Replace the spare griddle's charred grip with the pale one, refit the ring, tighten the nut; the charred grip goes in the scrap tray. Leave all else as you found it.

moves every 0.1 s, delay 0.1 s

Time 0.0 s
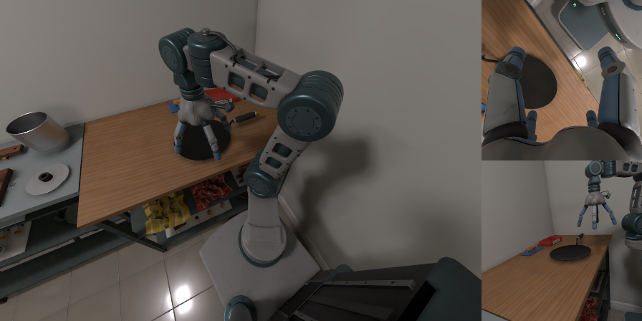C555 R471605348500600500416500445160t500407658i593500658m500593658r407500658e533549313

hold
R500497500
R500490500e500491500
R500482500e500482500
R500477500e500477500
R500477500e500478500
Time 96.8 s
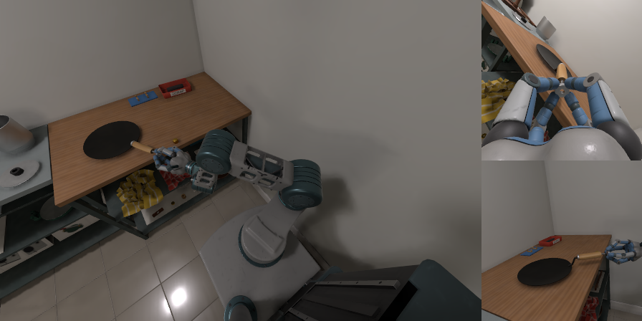C555 R410653367409500542542500591020t500481657i520500657m500520657r481500657e486592321

R496500502499499500500
R495500503
R494500503
R495500503
R495500502
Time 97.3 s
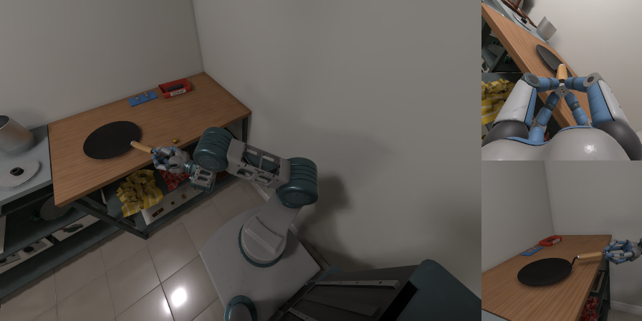C555 R408653368409500541541501591020t500481657i520500657m500520657r481500657e484592323

R495500503
R494499502
R494500503
R495500502
R495500502
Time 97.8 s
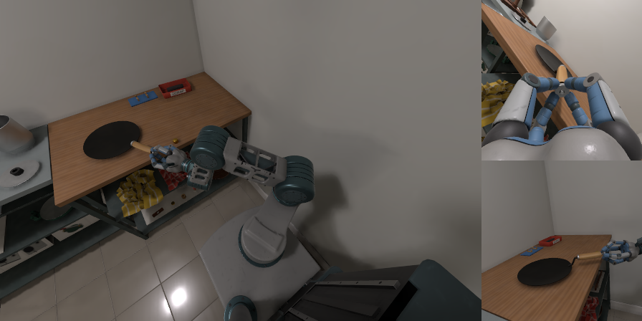C555 R405653370409500541541501591020t500481657i520500657m500520657r481500657e482591325

R495499502
R495499502
R496500502
hold
hold
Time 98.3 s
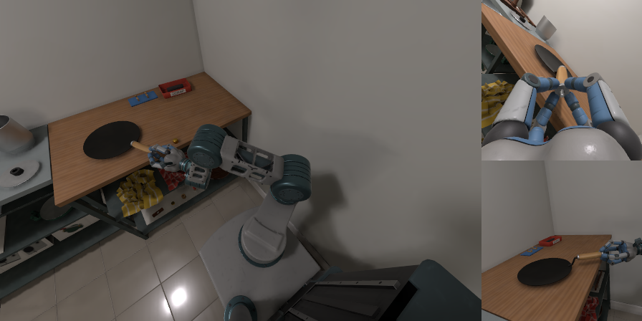C555 R403653371409500541541501591020t500481657i520500657m500520657r481500657e480591326

Rt500508496i485500492m500485492r514500493
Rt500504498i493500497m500493497r507500497
Rt500499500i501500500m500501500r499500500
Rt500498500i503500500m500503500r497500500
Rt500496500i504500500m500504500r496500500
Rt500490500i509500500m500509500r491500500
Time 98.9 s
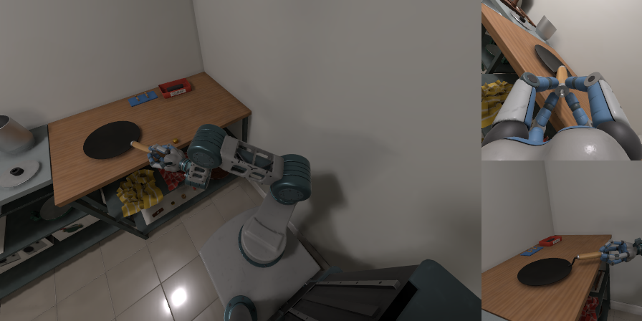C555 R403653371409500541541501591025t500479657i522500657m500523657r478500657e480591326

Rr490500500
Rt500494500m500505500r493500500
Ri502500500r498500500
hold
hold
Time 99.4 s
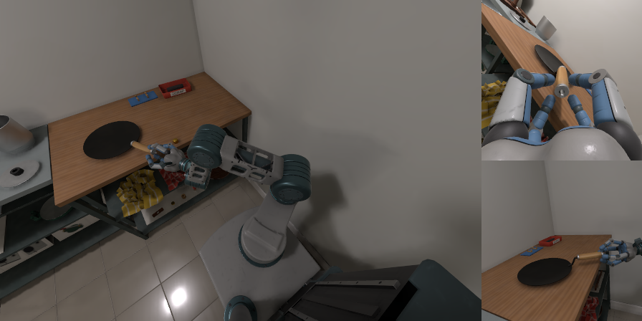C555 R402653371409500541541501591042t500469657i531500658m500530657r469500657e480591326

R505500498
R511499495
R519498492501501499500
R524498491502502497500
R521498494505505491500
